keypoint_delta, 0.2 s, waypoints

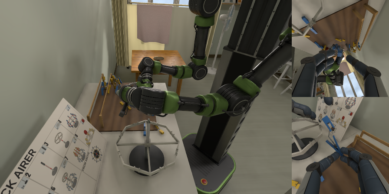R -60 517 664, -57 53 -63, -79 -13 60, 0, tips 0 -10 145, 12 8 147, -12 6 146. L -67 435 579, -15 70 70, -88 -41 22, 28, tips 0 23 145, 12 -22 147, -12 -22 147. Base. Camera 662, 2 58 81, 100 -3 0

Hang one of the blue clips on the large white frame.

R500500500496500503503501497t500507497i500489495m500500500 L499508510496500500504504498t500500500i500500500m500500500 B500500500
